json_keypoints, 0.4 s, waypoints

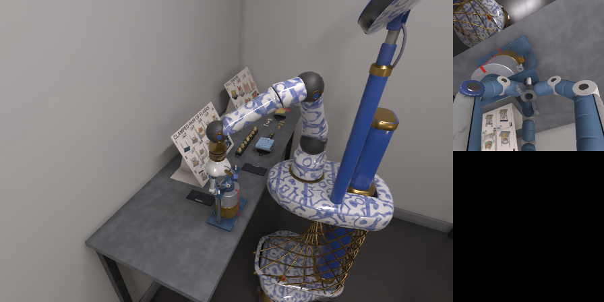R 395 301 212, 0 0 -100, 91 42 0, 15, tips 0 -15 132, 14 9 132, -13 7 131. Base. Camera 177 995 902, 21 -79 -58, -97 -26 0
{"arm": {"points": [394.7, 300.0, 332.1, 378.8, 293.1, 212.1, 410.6, 308.0, 212.2], "thumb": [0.0, -15.5, 131.6], "index": [14.0, 8.6, 131.6], "middle": [-12.7, 7.3, 131.3]}, "base": [0.0, 0.0, 0.000]}

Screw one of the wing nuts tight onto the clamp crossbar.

{"arm": {"points": [393.8, 299.7, 322.5, 384.7, 296.0, 202.5, 403.0, 304.6, 202.5], "thumb": [0.0, -1.9, 122.1], "index": [-4.9, -2.9, 116.0], "middle": [5.4, -2.9, 116.1]}}
